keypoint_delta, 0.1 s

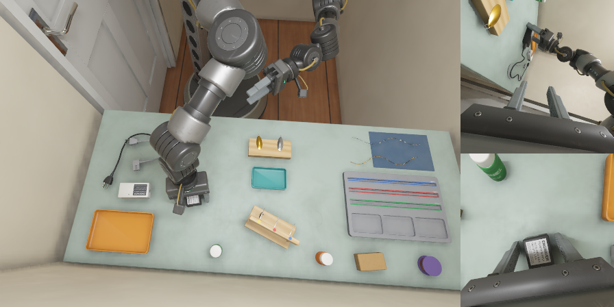R -105 737 108, 5 95 -29, -99 0 -17, 70. L 70 619 401, -80 14 -58, -9 -99 -11, 40. Camera 753, 1 94 33, 100 -1 0

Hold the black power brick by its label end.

R499480502
